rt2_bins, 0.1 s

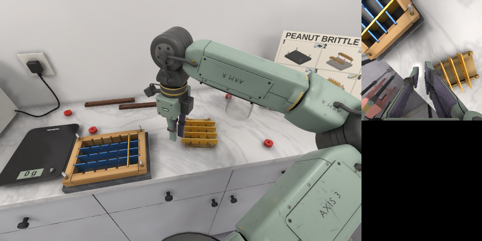R 576 80 80, 0 0 -100, 94 -34 0, 13. Base. Head 9 43. Camera 238 12 449, 73 11 -68, 15 -99 0

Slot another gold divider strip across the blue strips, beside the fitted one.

0 134 114 128 129 128 152 227 128 128 128 128 128
